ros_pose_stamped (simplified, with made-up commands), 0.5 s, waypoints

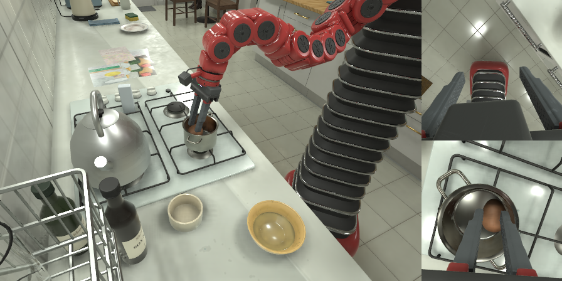R 512 -588 96, 19 -18 -97, -54 -84 5, 24. L 617 -2 299, 0 0 -100, 14 -99 0, 80. Camera 1034 -361 539, -71 -24 -66, -35 94 4
right_pose: {position: {x: 0.5118, y: -0.5882, z: 0.0958}, orientation: {x: 0.952, y: -0.277, z: 0.117, w: 0.062}}
right_gripper: {position: 0.0241}
left_pose: {position: {x: 0.6174, y: -0.0016, z: 0.2991}, orientation: {x: 0.998, y: 0.069, z: 0.001, w: 0.002}}
left_gripper: {position: 0.0800}

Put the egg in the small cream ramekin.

right_pose: {position: {x: 0.5118, y: -0.5888, z: 0.0883}, orientation: {x: 0.952, y: -0.277, z: 0.116, w: 0.062}}
left_pose: {position: {x: 0.6174, y: -0.0017, z: 0.2991}, orientation: {x: 0.998, y: 0.069, z: 0.001, w: 0.003}}
